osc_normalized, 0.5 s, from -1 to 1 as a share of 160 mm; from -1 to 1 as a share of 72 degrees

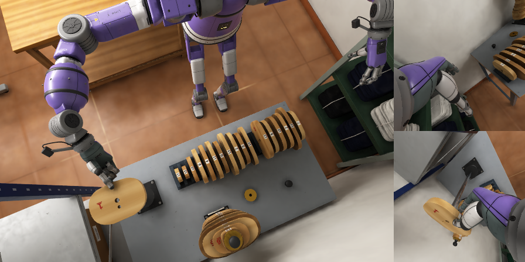R 544 -523 425, 92 39 5, 5 0 -100, 5, tips 17 33 124, 17 60 125, 6 45 62, -10 43 56. L 366 428 323, 0 0 -100, -100 0 0, 96, tips 15 12 123, 21 -106 124, 4 -106 125, -13 -107 122. Base. Camera 630 -283 1187, -23 6 -97, 28 96 0

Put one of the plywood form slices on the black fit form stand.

[-0.003, 0.004, -0.244, 0.001, 0.004, 0.004, 1.00, -0.003, -0.025, 0.012, -0.006, 0.021, 0.012, 0.000, 0.000, 0.000, 0.000, 0.000, 0.000, 0.000, 0.000, 0.000, 0.000, 0.000, 0.000, -1.00, 0.000, 0.000, 0.000, 0.000, 0.000, 0.000, 0.000, 0.000, 0.000, 0.000, 0.000, 0.000, 0.000, 0.000, 0.000]
